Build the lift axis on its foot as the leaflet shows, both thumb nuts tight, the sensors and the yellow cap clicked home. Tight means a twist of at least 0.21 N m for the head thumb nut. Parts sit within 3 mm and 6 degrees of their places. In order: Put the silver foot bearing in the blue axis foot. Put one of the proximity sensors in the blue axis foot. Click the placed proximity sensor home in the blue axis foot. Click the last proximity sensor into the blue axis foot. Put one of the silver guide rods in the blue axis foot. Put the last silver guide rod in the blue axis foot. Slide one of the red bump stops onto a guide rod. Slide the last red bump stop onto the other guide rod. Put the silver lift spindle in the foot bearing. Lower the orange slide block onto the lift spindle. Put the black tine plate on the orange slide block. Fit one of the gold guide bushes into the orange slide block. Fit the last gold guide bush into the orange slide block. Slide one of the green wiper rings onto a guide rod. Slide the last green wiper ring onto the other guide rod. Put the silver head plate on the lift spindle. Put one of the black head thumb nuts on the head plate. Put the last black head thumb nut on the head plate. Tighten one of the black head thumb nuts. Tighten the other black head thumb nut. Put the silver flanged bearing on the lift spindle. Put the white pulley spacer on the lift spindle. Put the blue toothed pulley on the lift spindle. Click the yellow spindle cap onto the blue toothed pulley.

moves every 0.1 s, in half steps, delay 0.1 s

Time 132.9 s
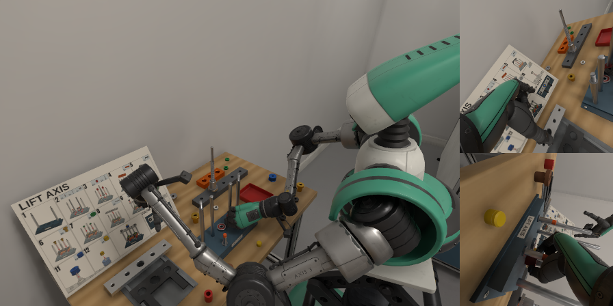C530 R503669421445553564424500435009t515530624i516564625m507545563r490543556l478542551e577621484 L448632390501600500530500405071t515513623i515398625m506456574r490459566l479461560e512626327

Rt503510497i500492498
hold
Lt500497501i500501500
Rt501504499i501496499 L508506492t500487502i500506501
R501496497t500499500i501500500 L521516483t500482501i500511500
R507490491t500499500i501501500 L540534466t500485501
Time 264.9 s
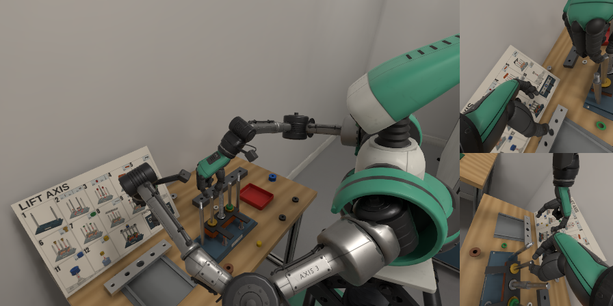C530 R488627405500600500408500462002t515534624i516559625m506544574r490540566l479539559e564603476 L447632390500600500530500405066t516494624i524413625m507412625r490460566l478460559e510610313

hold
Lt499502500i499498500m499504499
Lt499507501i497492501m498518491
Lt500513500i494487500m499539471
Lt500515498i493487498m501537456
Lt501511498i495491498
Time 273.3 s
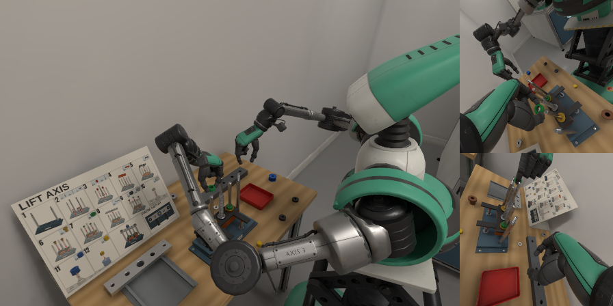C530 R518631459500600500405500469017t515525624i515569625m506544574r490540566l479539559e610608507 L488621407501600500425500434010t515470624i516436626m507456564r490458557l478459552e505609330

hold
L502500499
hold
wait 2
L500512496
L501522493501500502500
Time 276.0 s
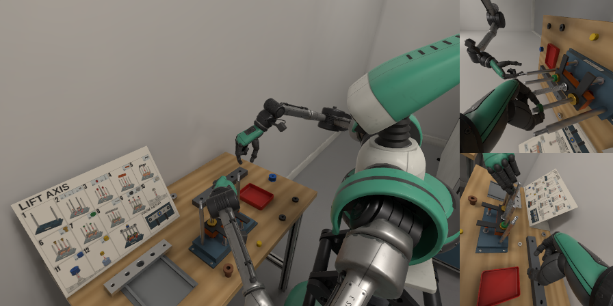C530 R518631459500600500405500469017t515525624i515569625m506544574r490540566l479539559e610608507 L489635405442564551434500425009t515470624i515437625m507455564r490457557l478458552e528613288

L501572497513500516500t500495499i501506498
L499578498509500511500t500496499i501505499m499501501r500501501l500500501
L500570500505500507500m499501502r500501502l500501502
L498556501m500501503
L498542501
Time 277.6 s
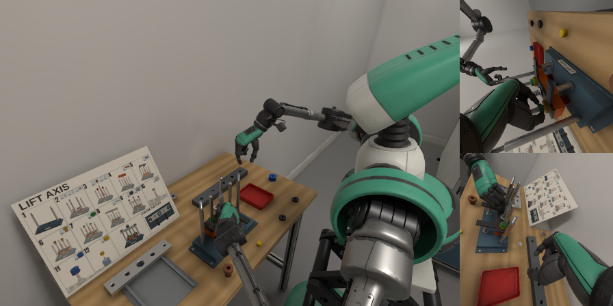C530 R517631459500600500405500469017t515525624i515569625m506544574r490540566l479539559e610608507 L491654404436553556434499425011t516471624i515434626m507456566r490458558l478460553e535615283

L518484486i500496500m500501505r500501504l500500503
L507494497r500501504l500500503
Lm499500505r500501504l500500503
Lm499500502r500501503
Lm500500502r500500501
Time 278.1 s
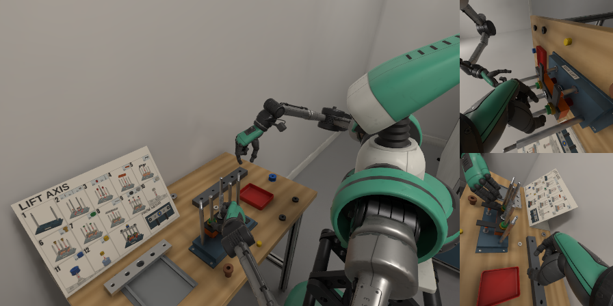C530 R518631459500600500405500469017t515525624i515569625m506544574r490540566l479539559e610608507 L495650401436553556434500425019t516476624i515429626m507457571r490459563l478460557e536606280

Lt499504501i500495501m500500505
Lt499515502i500484501m499496523r499500500l501501502
Lt499526501i503477501m498474544r500500501l501501501
Lt500529498i506474498m498450545r500500502
Lt500521497i505483497m500444527l500500501
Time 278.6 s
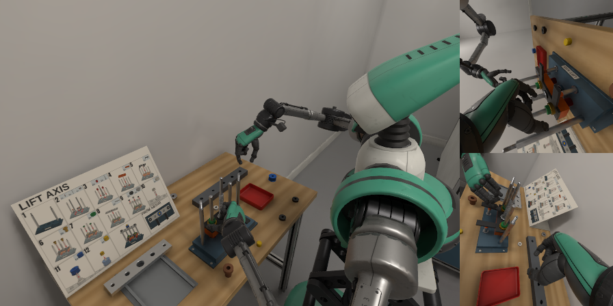C530 R518631459500600500405500469017t515525624i515569625m506544574r490540566l479539559e610608507 L495650401436553556434500425056t515497626i517408627m505444610r490459565l479461559e536606280

Li506490497m502465507
Lm502482500r500501500
hold
hold
Le504510500
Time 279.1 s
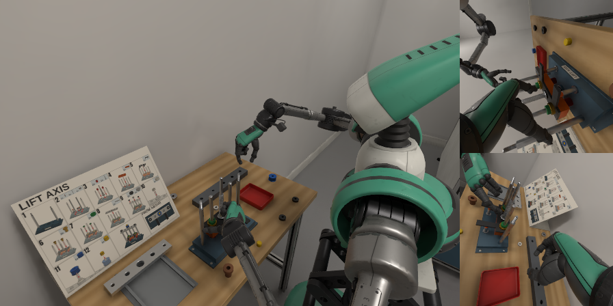C530 R518631459500600500405500469017t515525624i515569625m506544574r490540566l479539559e610608507 L495650401436553556434500425096t515512623i524399626m506394626r490460566l478460560e536606280

Le513530501
Le522548501
L501502497e530560505
Le536568509
L499500498e539576516
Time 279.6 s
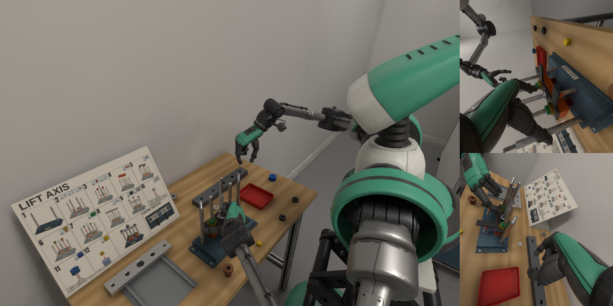C530 R518631459500600500405500469017t515525624i515569625m506544574r490540566l479539559e610608507 L495651401437553557433500425096t515512623i524399626m506394626r490460566l478460560e540615280

L499500498500498500500e541578524
Le544578532
L502500499e545576540
L502502499499500498500e544574547
Le537564547
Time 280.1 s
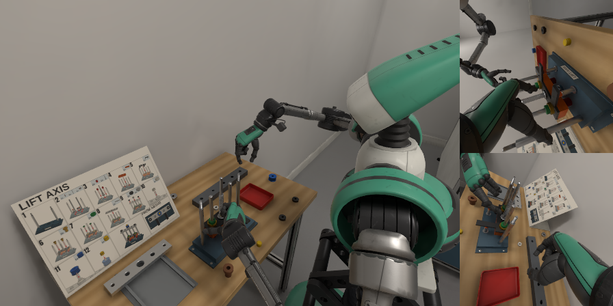C530 R518631459500600500405500469017t515525624i515569625m506544574r490540566l479539559e610608507 L495650401436552556434500425096t515512623i524399626m506394626r490460566l478460560e552636287

hold
hold
hold
hold
hold
L499502481500494496500t500493502i500499500m500502500
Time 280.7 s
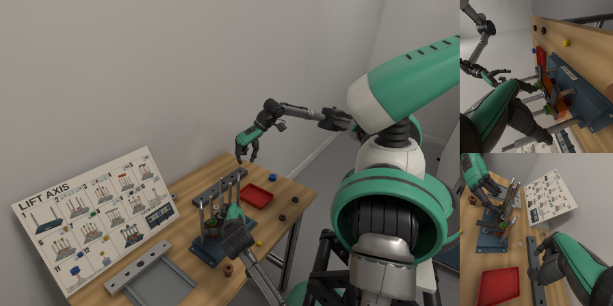C530 R518631459500600500405500469017t515525624i515569625m506544574r490540566l479539559e610608507 L495650401436553556434500425096t515512623i524399626m506394626r490460566l478460560e556644293

L495504457502484488500t500488502i500505500m500508500e535498485
L488504425502474480500t500485501i500509500m500512500e556494479
L476500397502466473500t500489500i500510500m500511500e563488475
L464490383503460471500t500492499i500509499m500511499e554486479
L452480381504456468500t500497500i500509500m500511500
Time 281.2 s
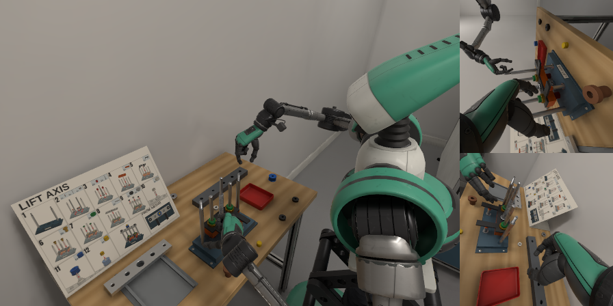C530 R518630459500600500405500469017t515525624i515569625m506544574r490540566l479539559e610608507 L492651385435561546448509415076t515497625i524408626m506405626r490460566l478460560e567642289

L437470387503456466500t500495500i500503500m500505500
L423460396503456466500i500503500m500505500
L408448411503456466500t500496500i500501500m500500499l500500499
L396442429503456466500t500500499m500502500l500501500
L383442460503456466500t500499500
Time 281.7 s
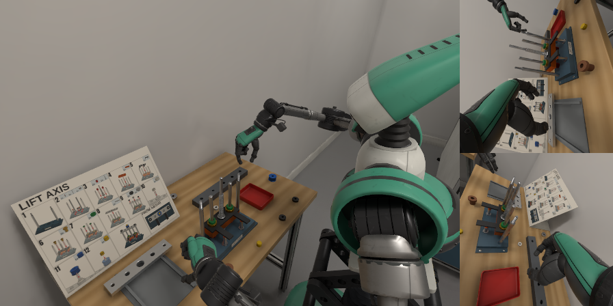C530 R518631459500600500405500469017t515525624i515569625m506544574r490540566l479539559e610608507 L474643356444579523490521403060t515490625i523415626m506415625r490460566l478460560e564637285

L380450488502456469500t500494500i500503500m500504500r500499499l501500499
L400468514503464475500t500499500i500501500m500501500r500499500l501500500
L424488532503472481500t500501500
L438502539502474484500r500500501
L441516545501472482500e436500549
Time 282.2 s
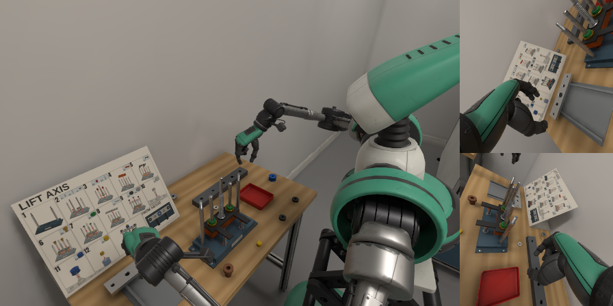C530 R517631459500600500405500469017t515525624i515569625m506544574r490540566l479539559e610608507 L447635354462592508529520406056t515488624i523417626m506417625r490459566l479461559e537617283

L442546568503466475500e432550585
L448576593505460470500
L463598594502458469500
L478604577501460471500
L492600553503464475500
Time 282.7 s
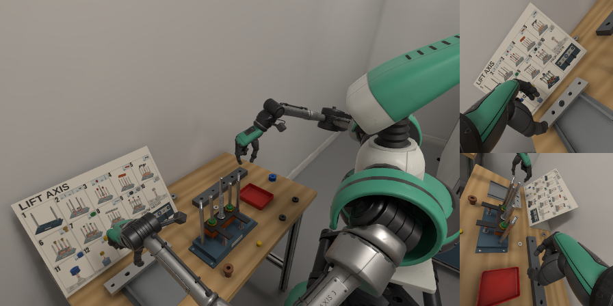C530 R517631459500600500405500469017t515525624i515569625m506544574r490540566l479539559e610608507 L434650371485599501561510422058t515489624i523417626m506417625r490460566l479461560e521624303

L498584531503470481500
L500564515500482489500
L500540504
L501518502
L502504499
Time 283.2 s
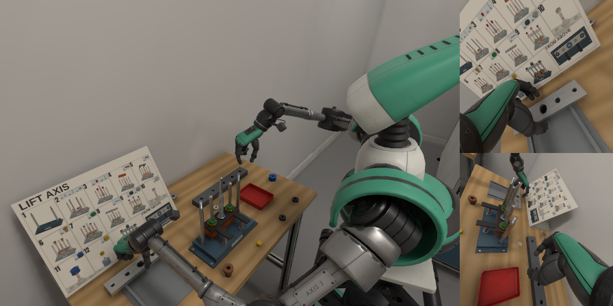C530 R518631459500600500405500469017t515525624i515569625m506544574r490540566l479539559e610608507 L434670379500600500578500437058t515489624i523417626m506417625r490460566l479461560e519631314

hold
hold
hold
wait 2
L497512503
L494524507
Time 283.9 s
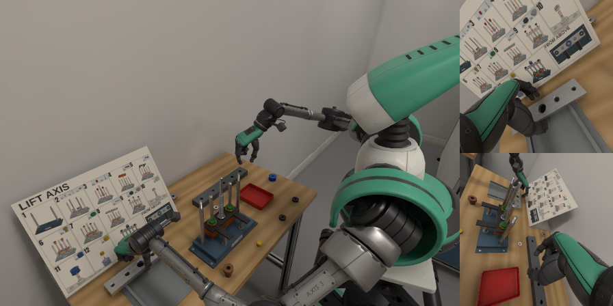C530 R518631459500600500405500469017t515525624i515569625m506544574r490540566l479539559e610608507 L434670379500600500577500437058t515489624i523417626m506417625r490460566l479461560e519631314

L496530506
L499526503502500499500
L500516500
L500504500500500500500
hold
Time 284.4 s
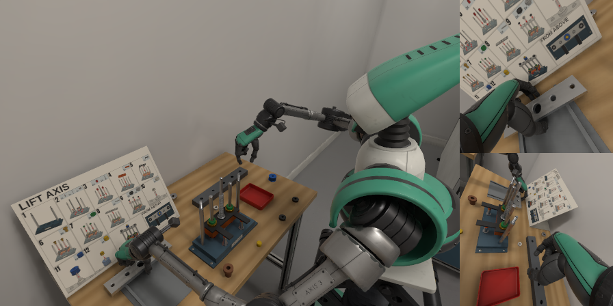C530 R518631459500600500405500469017t515525624i515569625m506544574r490540566l479539559e610608507 L433677380500600500577500437058t515489624i523417626m506417625r490460566l479461560e520633316

hold
Lt500494500i500505500m500506500
Lt500489500i500511500m500511500
Lt500488500i500511500m500512500
Lt500497500i500502500m500502500
Lt501488498i500504499m500505498r500500498l500499498
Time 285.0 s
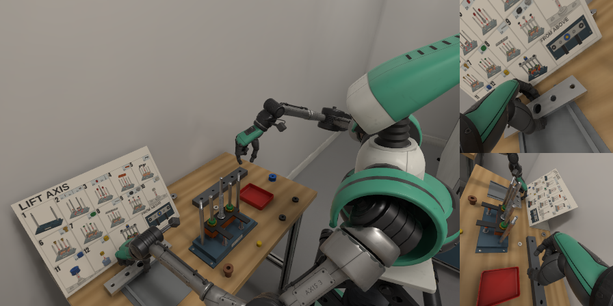C530 R518631459500600500405500469017t515525624i515569625m506544574r490540566l479539559e610608507 L433677380500600500577500437041t515482625i524425626m506425626r490460566l479461560e520633316

Lt502476494i499510497m500511496r500500497l500500497
Lt503469491i499514497m500514495
Lt503471491r500500497l501500497
Lt503469491i498516497m499517495r500500497
Li498516496l501499498
Lr500500497l500500498
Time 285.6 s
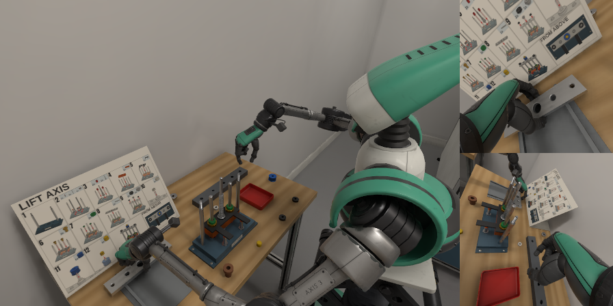C530 R518631459500600500405500469017t515525624i515569625m506544574r490540566l479539559e610608507 L433677380500600500577500437038t515479624i524426625m506426625r491460562l479461555e520633316

Lt503469490l500500498
hold
L502488499m500516495r499499498l500499498
L502470499
L500456500
L503450501t502469490r500499499l500499499
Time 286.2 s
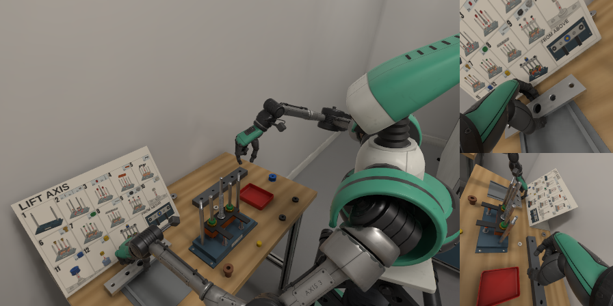C530 R517631459500600500405500469017t515525624i515569625m506544574r490540566l479539559e610608507 L433674380500600500577500437038t515479624i523426625m506426625r490459558l479460552e519632316

L516448506
L536444518
L554432529r500499499
L564414538
L567398546
